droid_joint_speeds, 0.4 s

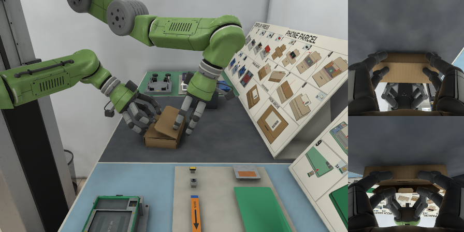R joints -63 -23 7 109 110 85 134, 376 8 851, 76 0 -65, 0 100 0, 43, tips 19 -31 131, 18 28 130, -18 29 130, -18 -29 130. L joints -21 19 37 33 132 144 -123, 466 8 864, -39 0 -92, 1 -100 0, 76, tips 19 46 147, 18 -46 146, -18 -45 147, -18 46 147. Torso joints 773. Base. Camera 549 -586 1160, -17 89 -42, 98 18 -2

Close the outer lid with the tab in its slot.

[0.01, 0.00, 0.00, 0.00, 0.00, 0.00, 0.00, 0.65, 0.000, 0.002, 0.000, 0.000, 0.000, 0.000, 0.000, 0.000, 0.000, 0.000, 0.000, 0.000, -0.01, -0.07, 0.04, 0.07, -0.01, -0.02, 0.03, 0.40, 0.000, 0.000, 0.000, 0.000, 0.000, 0.000, 0.000, -0.003, -0.001, 0.000, 0.000, 0.000, 0.000, 0.000, 0.000, 0.000]
